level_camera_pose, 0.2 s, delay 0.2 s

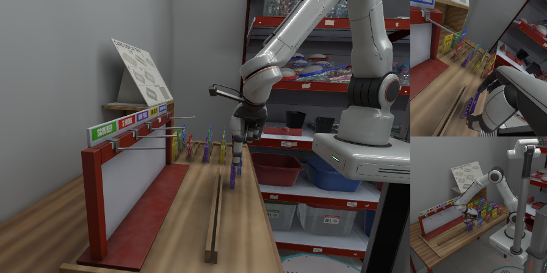R 111 230 708, -7 100 1, 11 -1 99, 49, tips 21 18 177, 21 114 178, 9 64 91, -14 60 80, -31 59 73. Base. Camera 356, 1 24 97, 100 -4 0
R528558427493600501511499599049t500500500i500500500m500500500r500500500l500500500 B500500500

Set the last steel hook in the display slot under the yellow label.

R528556427493600501511499599048t500501500m500498513r500496511l502495509
